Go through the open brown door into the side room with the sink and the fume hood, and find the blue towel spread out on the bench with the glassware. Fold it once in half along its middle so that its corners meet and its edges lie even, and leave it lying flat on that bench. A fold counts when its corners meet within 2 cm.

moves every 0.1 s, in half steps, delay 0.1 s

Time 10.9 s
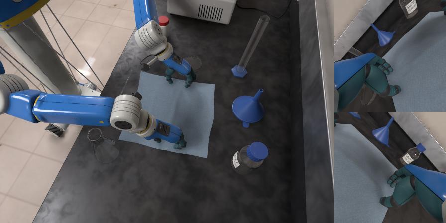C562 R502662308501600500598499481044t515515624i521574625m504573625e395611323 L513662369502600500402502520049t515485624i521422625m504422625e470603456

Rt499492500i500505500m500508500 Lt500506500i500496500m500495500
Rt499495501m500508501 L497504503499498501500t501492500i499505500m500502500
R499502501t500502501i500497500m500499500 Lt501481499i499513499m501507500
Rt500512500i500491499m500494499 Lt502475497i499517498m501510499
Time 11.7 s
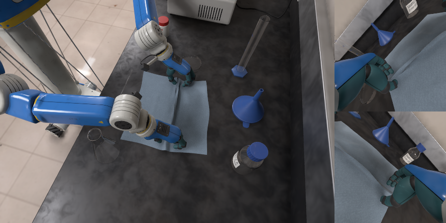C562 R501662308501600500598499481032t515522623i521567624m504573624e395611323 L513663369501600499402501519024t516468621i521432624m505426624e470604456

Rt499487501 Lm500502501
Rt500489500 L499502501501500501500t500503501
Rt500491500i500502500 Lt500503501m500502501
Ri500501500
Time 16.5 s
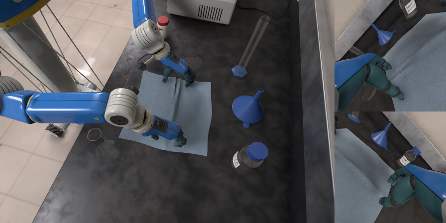C562 R500656308501600500598499481050t515514625i521579625m504579625e393610320 L510662370501600500402501519075t515497627i521412627m504402626e469605457

R493502505 L499484501t500490500
R493502505 L497486500t500514497i500495499m500504500
R492502503499500499500 Lt500509497i501498499m500505500
R493502505 Lt500506497m500505500
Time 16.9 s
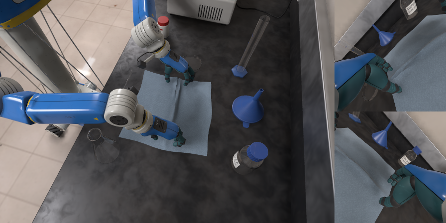C562 R499657309501600500598499481050t515514625i521579625m504579625e392611320 L511660370501600500402501519060t515488627i521417627m504408626e471603458

R493504505 L497498503t500496499m500511500
R496504504 Lt500492500i500504500m500505500
R494506503 L496498502t500496500i500504500m500505500
R493506505 Lt500497500i500504500m500503500
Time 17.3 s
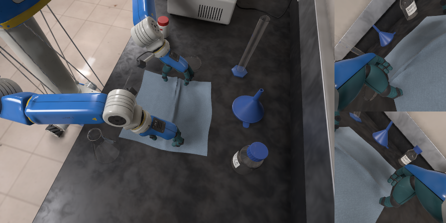C562 R498658309502600499598498481050t515514625i521579625m504579625e391611320 L510659370501600500402501519060t515492625i521416626m504417626e471603458

R493504505 L497500500t500498500
R496502504 Lt500497500
R499504501 L499504501i500501500
R500506503 L499506501t500496499i500504499m500503499
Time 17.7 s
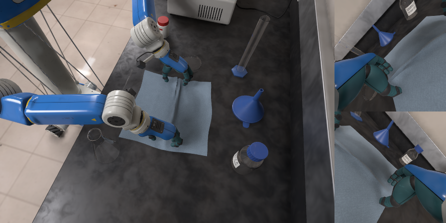C562 R498660309502600499598498481050t515514625i521579625m504579625e390612320 L510660369501600500402501519053t516488625i521420626m504420626e470603457

R499508501 L497510503t500500499i500501500m500501500
R499510504 L497510503t499500500
R497510503 L497510503m500499500
R499508504 L499508501
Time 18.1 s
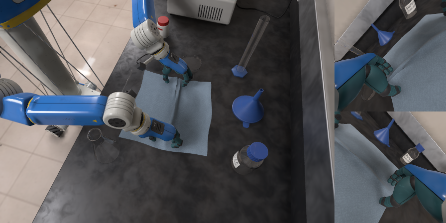C562 R498662309502600500598498481050t515514625i521579625m504579625e390613321 L510662369501600500402501519050t515486624i521421626m504421625e470604457

Rt500503500i500498500 Lt500496500i500503500m500502500
Rt501509499i500494500m500497500 Lt501489499i499508499m500505500
R500508500t501504500i500495500m500495500 Lt502481497i499513498m500507499
Ri500497500 Lt502479496i499513497m500508498
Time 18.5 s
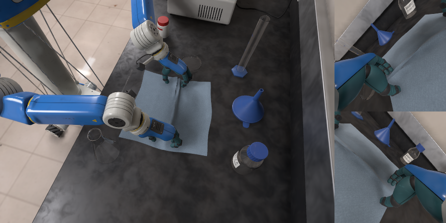C562 R497662310502600499598498481047t514516625i521577625m504579625e390613321 L509662369501600500402501519045t515484624i521424626m504423625e470604457

Rt501505500i500497500m500499500 L503506503500500497500t501483496i500511498m500508498
Rt501514498i500492499m500497500 L501504501i500507499m500507500
Rt502522495i500488497m500495498 Lt500494499i500506499m500506500
Rt502521495i500488497m500493498 Lt500498500i500504500m500504500
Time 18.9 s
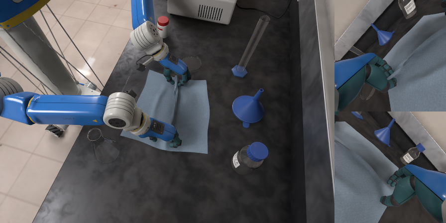C562 R498662310501600499598499481038t515520624i521571625m504575625e391613321 L510663369502600499402502519012t516462620i521438623m504433623e469605457

R499504501500500497500t501514497i500491498m500494499 Lt500496500i500505500m500504500
Ri500494499m500496500 Lt500499500i500503500
Rt500505499i500495499m500496500 Lt500502501i500500501m500502501
Rt500504499i500495499m500496500 Lt499504502
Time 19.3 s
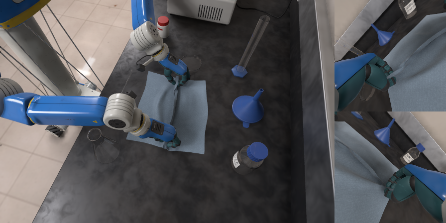C562 R498663310503600499598497481008t517541620i521559623m504567623e390613321 L510663369503600499402503519003t516459620i520443623m504438623e469605457

R499500501t500501501i500498501m500497501 Lt499506502i500498501m500500501
Rt499497502i500500501m500499501 Lt499505502i501497501
Rt499495502i500501501m500500501 Lt500505502m500500501
Rt499495502m500500501 Lt500505502m500499501
Ri500502501 Li500498501
